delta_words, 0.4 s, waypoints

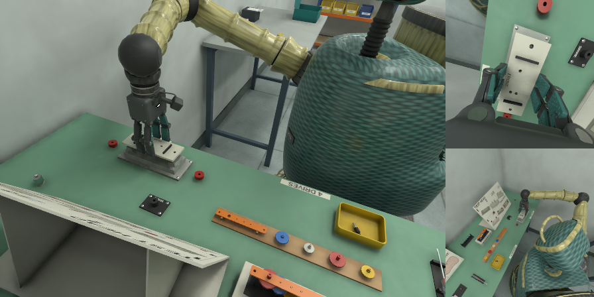R -160 438 537, 0 100 0, -40 0 -92, 57. Camera 1329, 4 64 76, 100 -6 0

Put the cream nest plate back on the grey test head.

R right 1 down 3 cw 1 close 10
